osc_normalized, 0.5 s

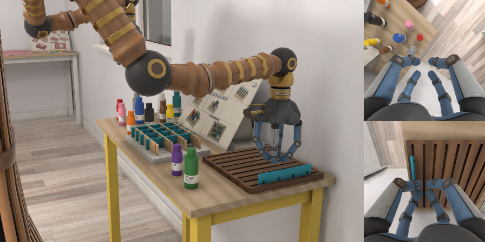R 717 -293 902, -1 0 -100, 66 75 0, 22, tips 0 -21 179, 21 0 179, 0 21 178, -21 0 179. L 486 596 1082, -11 -1 -99, -99 6 11, 37, tips 0 28 179, 28 0 179, 0 -28 179, -28 0 179. Base. Camera 20 -1302 1351, 35 90 -27, 93 -36 0

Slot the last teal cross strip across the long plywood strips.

[0.092, -0.173, -0.039, 0.000, 0.000, 0.000, 0.77, 0.000, 0.000, 0.000, 0.000, 0.000, 0.000, 0.000, 0.000, 0.000, 0.000, 0.000, 0.000, 0.000, 0.000, 0.000, 0.000, 0.000, 0.000, 0.62, 0.000, 0.000, 0.000, 0.000, 0.000, 0.000, 0.000, 0.000, 0.000, 0.000, 0.000, 0.000, 0.000, 0.000, 0.000]
